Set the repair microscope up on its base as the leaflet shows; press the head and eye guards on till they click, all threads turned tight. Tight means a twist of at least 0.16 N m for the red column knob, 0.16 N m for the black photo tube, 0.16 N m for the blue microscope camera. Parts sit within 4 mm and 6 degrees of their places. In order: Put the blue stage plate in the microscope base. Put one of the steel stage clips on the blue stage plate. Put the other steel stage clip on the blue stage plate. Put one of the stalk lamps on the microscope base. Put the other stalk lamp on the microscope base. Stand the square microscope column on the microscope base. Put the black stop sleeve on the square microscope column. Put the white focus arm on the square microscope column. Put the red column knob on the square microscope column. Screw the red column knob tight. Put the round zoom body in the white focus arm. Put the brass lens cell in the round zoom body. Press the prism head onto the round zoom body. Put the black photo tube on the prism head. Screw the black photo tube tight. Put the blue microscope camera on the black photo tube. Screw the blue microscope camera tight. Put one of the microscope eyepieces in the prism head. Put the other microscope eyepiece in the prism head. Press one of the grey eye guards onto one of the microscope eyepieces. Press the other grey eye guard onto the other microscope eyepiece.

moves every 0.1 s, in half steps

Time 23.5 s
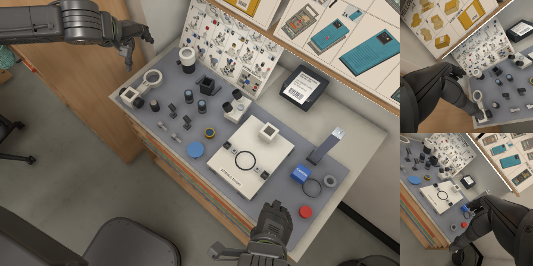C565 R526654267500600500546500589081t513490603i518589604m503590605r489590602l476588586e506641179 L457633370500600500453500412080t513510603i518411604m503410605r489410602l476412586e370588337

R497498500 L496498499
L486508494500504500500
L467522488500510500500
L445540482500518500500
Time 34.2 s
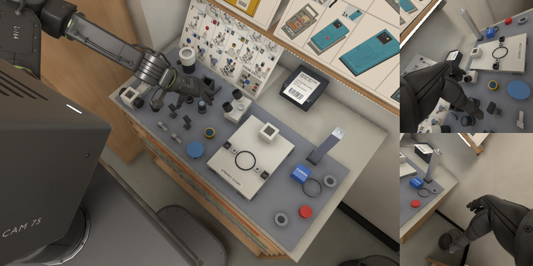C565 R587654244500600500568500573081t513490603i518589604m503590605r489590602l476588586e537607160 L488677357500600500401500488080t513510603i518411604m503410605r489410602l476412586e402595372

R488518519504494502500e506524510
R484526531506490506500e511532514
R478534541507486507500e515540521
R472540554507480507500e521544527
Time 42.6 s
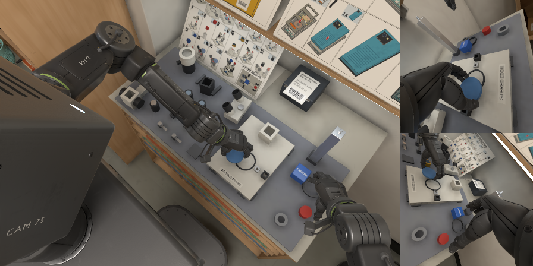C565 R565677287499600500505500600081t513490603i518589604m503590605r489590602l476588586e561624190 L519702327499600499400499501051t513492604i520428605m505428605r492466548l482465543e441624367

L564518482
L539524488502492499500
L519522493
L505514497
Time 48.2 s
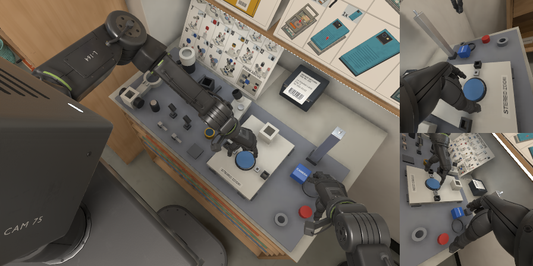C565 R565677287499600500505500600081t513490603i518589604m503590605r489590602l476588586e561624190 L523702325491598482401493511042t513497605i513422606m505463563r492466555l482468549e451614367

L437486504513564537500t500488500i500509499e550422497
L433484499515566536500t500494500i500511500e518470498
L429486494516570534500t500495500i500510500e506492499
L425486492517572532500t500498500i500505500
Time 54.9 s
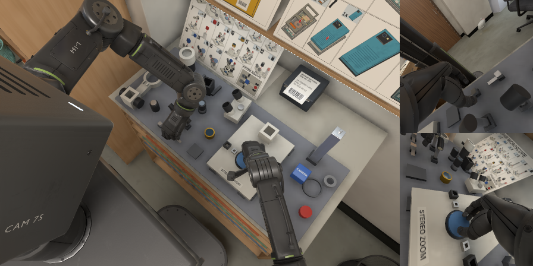C565 R528706324501600500495500600024t512522604i518558605m503558605r490558602l477560592e541659227 L468706348496600502567501574021t513484605i513437605m505463563r492466555l482467550e436611372

R498478497
R499486498
hold
hold
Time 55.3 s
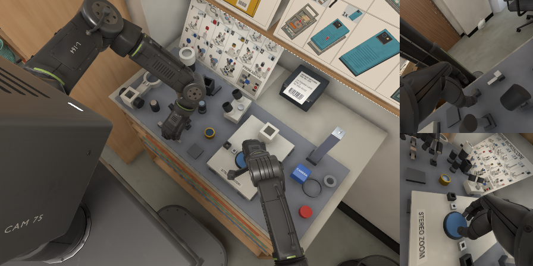C565 R528703324501600500495500600024t512522604i518558605m503558605r490558602l477560592e542658227 L468706348496600502567501574021t513484605i513437605m505463563r492466555l482467550e436611372

hold
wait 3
L499512498t500495500i500505500
L501526497
L500532496t500495500i500505500
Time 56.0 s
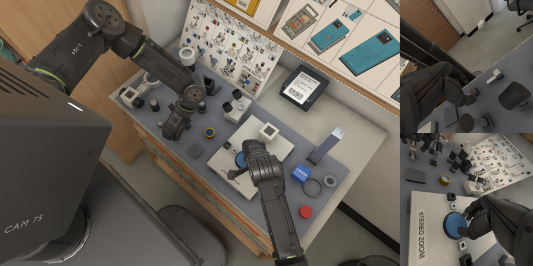C565 R528703324501600500495500600024t512522604i518558605m503558605r490558602l477560592e542658227 L469709348496600502567501574015t513481605i513441605m505464563r492466555l482467550e437613371

L500528496503502501500t500495500i500505500
Lt500495500i500505500
L498508497t500495500i500505500
Lt500496500i500505500
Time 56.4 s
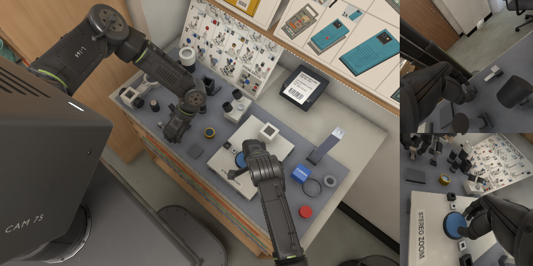C565 R528703324501600500495500600024t512522604i518558605m503558605r490558602l477560592e542658227 L469712348496600504567500574007t513475605i513446605m505464563r492466555l482467550e438615370

L499500498t500495500i500505500
Lt500495500i501505500
Lt500495500i501506500
Lt500497499i501504499m500500499
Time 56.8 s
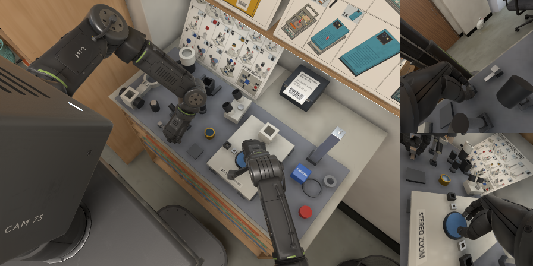C565 R528703324501600500495500600024t512522604i518558605m503558605r490558602l477560592e542658227 L469712348496600504567500574003t513472605i513450606m505463563r492466555l482467550e438615370

Lt500492497i501508497m500500498r500500498l500500498
Lt501491496i501510496m500500497
Lt501489496i501510496r500500497l501500498
Lt501489497m500500497l501499498
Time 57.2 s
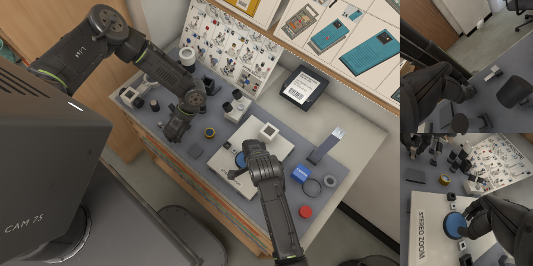C565 R528703324501600500495500600024t512522604i518558605m503558605r490558602l477560592e542658227 L469712348496600504567500574002t513472604i513451605m505463560r492466553l482467548e438615370

Li502510497r500500498
Lm500500497r500500498l500500498
hold
Lt501490497m500500497r500500498l500500498
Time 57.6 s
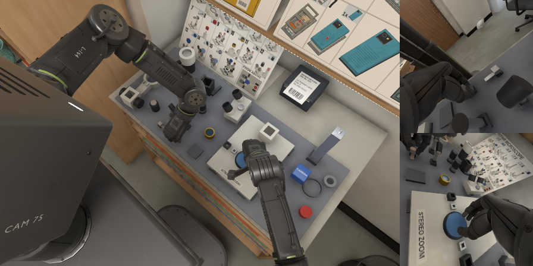C565 R528703324501600500495500600024t512522604i518558605m503558605r490558602l477560592e542658227 L469712348496600504567500574001t513471605i514450606m505463557r492467551l482467546e438615370

L501498497
Lm500500498r500500498l500499498
Lm500500498r500499498
hold
hold
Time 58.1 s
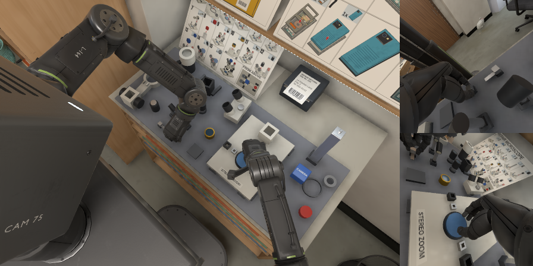C565 R528703324501600500495500600024t512522604i518558605m503558605r490558602l477560592e542658227 L469712348496600504567500574002t513471605i514450606m505463554r492466548l482466544e438615370

R514488484 L499492498m500499499r500499499l500499499
R530478468500502500500 L499486498
R549464449 L499478498
R560456437500504500500 L502474496500494500500
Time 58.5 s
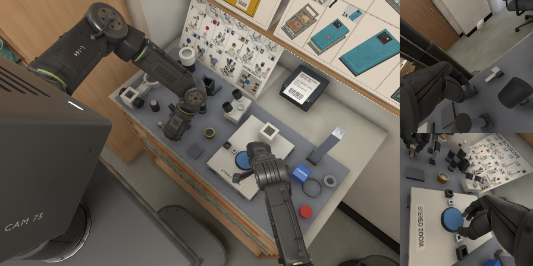C565 R531701321501600500496500600024t512522604i518558605m503558605r490558602l477560592e545656222 L469711348496600504567500574002t513471605i514450606m505462553r492465548l482465543e438614371

R571448428500504500500 L517472490504474495500t502490497m500500499r499499499
R577444422500506500500 L533474482509450492500e485484507
R579442419500506500500 L545478475515432491500e483486506
R581442418498506501500 L552482470515424491500e487486506
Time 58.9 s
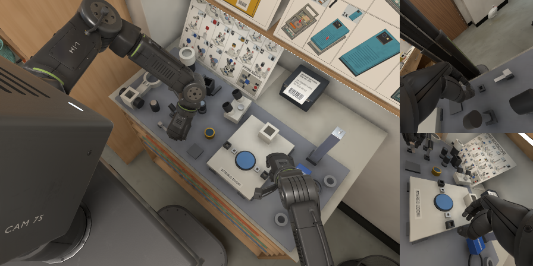C565 R543692309501600501499499600024t512522604i518558605m503558605r490558602l477560592e552647209 L472706346498600506553496584002t513471605i514450606m505462552r491464547l482465543e435611372

R579442419498506501500 L557486470516420492500
R577444422 L561486470517420494500
R569450429500504500500 L561488470516418495500
R559456440500504500500 L563490469514418496500e521488499
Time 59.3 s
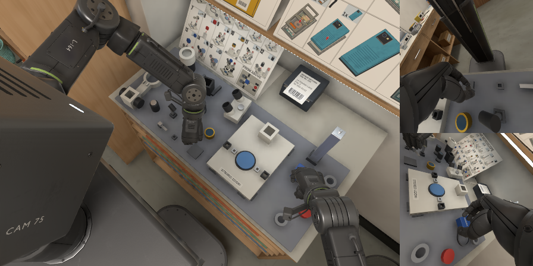C565 R556683295500600500502500600024t512522604i518558605m503558605r490558602l477560592e559634196 L482704342496599516510484598002t514471605i514450606m505462552r491464547l482465543e435610373

R546466453 L561490470511418498500e527488498
R533474466498504501500 L563490469510418501500e526498496
R518484480 L561492470507418500500e525504494
L564492470507416500500e531504493
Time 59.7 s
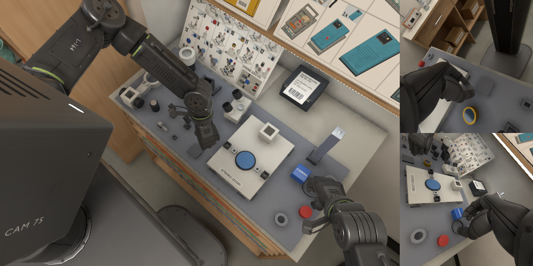C565 R565677287500600500504500600024t512522604i518558605m503558605r490558602l477560592e561625190 L494702336486597519459476588002t514471605i514450606m505462552r491464547l482465543e439609372

R500496496500500500500 L562492471504416500500
L562492471502416499500
L562492471500418496500
L562492471499418494500
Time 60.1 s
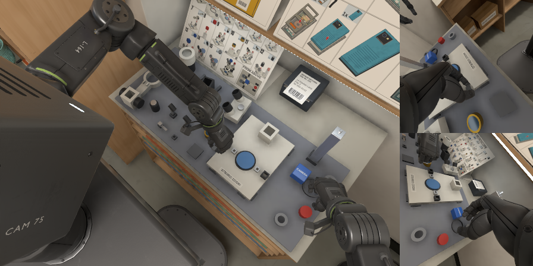C565 R565677287500600500504500600024t512522604i518558605m503558605r490558602l477560592e561625190 L504701331477597512423474558002t514471605i514450606m505462552r491464547l482465543e444610370

L560494472499416491500
L559494473498416489500
L559494473499416487500
L559494473501418486500
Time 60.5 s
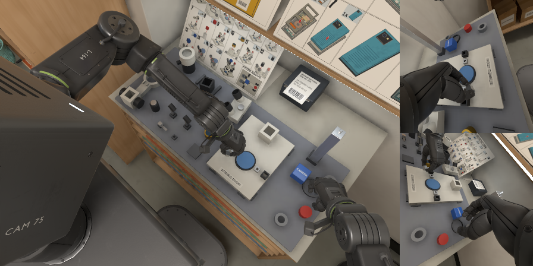C565 R565677287500600500504500600024t512522604i518558605m503558605r490558602l477560592e561625190 L515700326478598500404478515002t514471605i514450606m505462552r491464547l482465543e445619367

L559494473504418483500e522566463
L559494473506418482500e532564457
L556496473507418481500e545556451
L555498471509418480500e556554442
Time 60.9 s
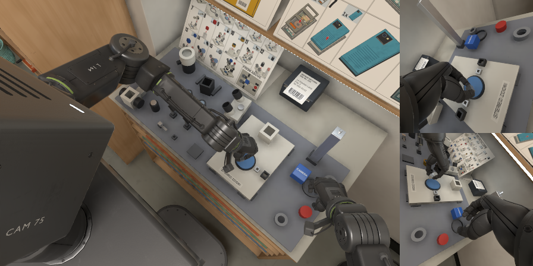C565 R565677287500600500504500600024t512522604i518558605m503558605r490558602l477560592e561625190 L525700322488599494406487469002t514471605i514450606m505462552r491464547l482465543e450630361

L555500471512418481500e563554431
L554504469513420483500e581532429
L541514475512436485500e588500441
L527520483511456491500e583476459
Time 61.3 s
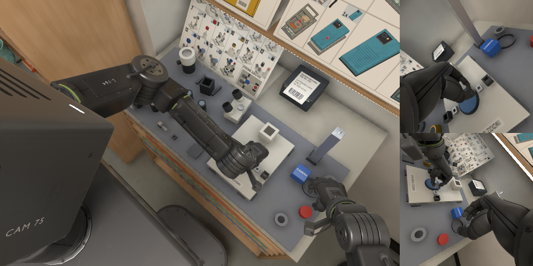C565 R565677287500600500504500600024t512522604i518558605m503558605r490558602l477560592e561625190 L534701317499600497428497430002t514471605i514450606m505462552r491464547l482465543e462635350

L515516493509476495500e555476475
Le528486488
L498500501502496499500
L497498499
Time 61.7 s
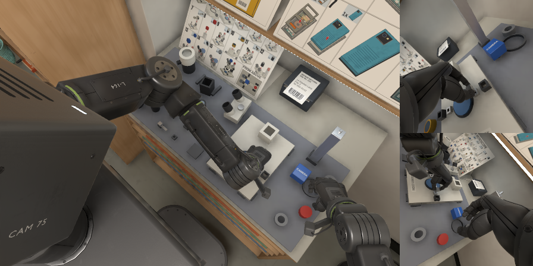C565 R565677287500600500504500600024t512522604i518558605m503558605r490558602l477560592e561625190 L537703316502600500436501423002t514471605i514450606m505462552r491464547l482465543e469632347

hold
hold
hold
hold
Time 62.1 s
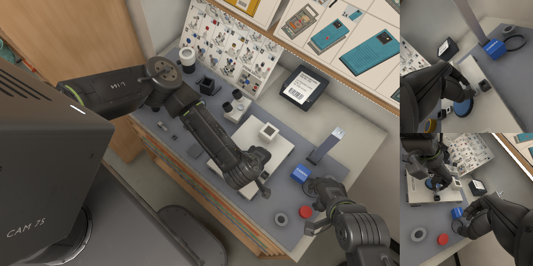C565 R565677287500600500504500600024t512522604i518558605m503558605r490558602l477560592e561625190 L536703316502600501436501423002t514471605i514450606m505462552r491464547l482465543e469632347

hold
hold
hold
L496498500
hold
hold
L497498502
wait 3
L496502500503504501500
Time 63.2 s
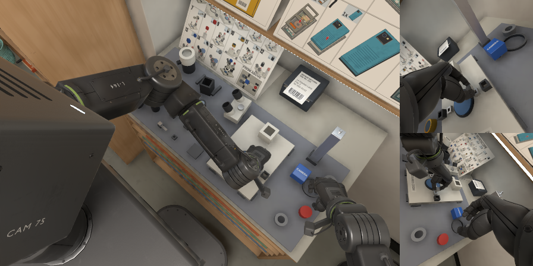C565 R565677287500600500504500600024t512522604i518558605m503558605r490558602l477560592e561625190 L536703316502600501436502423002t514471605i514450606m505462552r491464547l482465543e468632347

L496504500504510500500
L496504500
L496506500
hold
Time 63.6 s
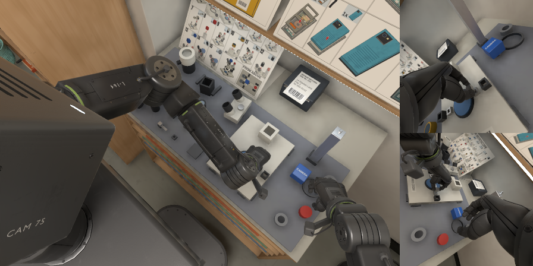C565 R565677287500600500504500600024t512522604i518558605m503558605r490558602l477560592e561625190 L536704317502600502433503426002t514471605i514450606m505462552r491464547l482465543e468632347

L498506501
hold
L497504499
L497502499
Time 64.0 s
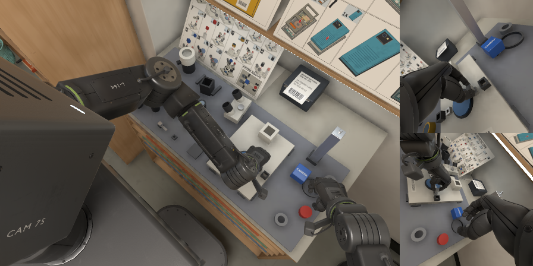C565 R565677287500600500504500600024t512522604i518558605m503558605r490558602l477560592e561625190 L536705317502600502433503426002t514471605i514450606m505462552r491464547l482465543e468633347

L497502499
hold
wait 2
L497500499
L497504499501502502500
